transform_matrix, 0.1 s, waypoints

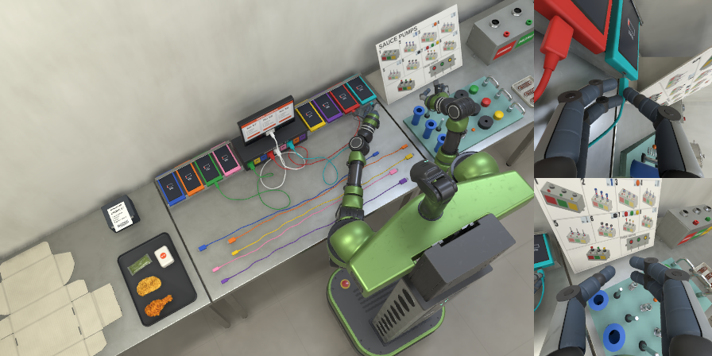R 525 -473 999, 68 -51 -53, -43 -86 27, 20, tips 0 -19 145, 12 17 146, -12 18 146. L 674 -304 817, 68 -60 -42, 0 -57 82, 3, tips 0 9 145, 12 -16 146, -12 -7 143. Base. Camera -233 523 2608, 42 -13 -90, -47 -88 -10
right matrix: 0.590 -0.430 0.683 0.525 -0.040 -0.861 -0.507 -0.473 0.806 0.272 -0.525 0.999; gripper: 0.020; thumb: 0.000 -0.019 0.145; index: 0.012 0.017 0.146; middle: -0.012 0.018 0.146
left matrix: 0.729 0.004 0.685 0.674 0.563 -0.572 -0.596 -0.304 0.389 0.820 -0.420 0.817; gripper: 0.003; thumb: 0.000 0.009 0.145; index: 0.012 -0.016 0.146; middle: -0.012 -0.007 0.143
base: 0.000 0.000 0.000

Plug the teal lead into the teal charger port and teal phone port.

right matrix: 0.590 -0.428 0.685 0.525 -0.038 -0.862 -0.506 -0.473 0.807 0.272 -0.524 0.999; gripper: 0.019; thumb: 0.000 -0.020 0.146; middle: -0.012 0.017 0.146
left matrix: 0.734 -0.004 0.679 0.675 0.552 -0.579 -0.601 -0.304 0.395 0.816 -0.423 0.817; gripper: 0.000; thumb: 0.000 -0.002 0.140; middle: -0.012 0.019 0.124
base: 0.000 0.001 0.000
